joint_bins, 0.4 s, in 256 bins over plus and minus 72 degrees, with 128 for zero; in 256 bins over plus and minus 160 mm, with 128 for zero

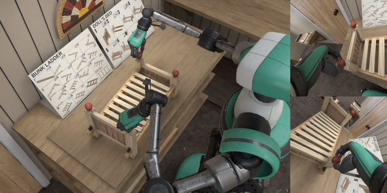R joints 64 33 -32 46 80 -92 -75, 590 -304 227, 0 1 -100, 26 97 0, 25, tips 16 25 124, 24 66 125, 6 65 125, -10 43 56, -22 42 51. L joints 81 46 -76 122 50 -106 96, 450 149 297, 0 0 -100, -86 -50 0, 25, tips 15 -26 124, 24 -66 125, 6 -64 125, -10 -43 56, -22 -42 51. Torso joints 372. Base. Camera 184 659 1320, 21 -54 -82, -93 -36 0

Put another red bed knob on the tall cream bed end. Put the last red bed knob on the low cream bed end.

128 128 128 128 128 128 128 26 128 128 128 128 128 128 128 128 128 128 128 128 128 128 128 128 128 128 128 127 128 128 25 128 128 129 128 128 128 128 128 128 128 128 128 128 128 128 128 128 128 128
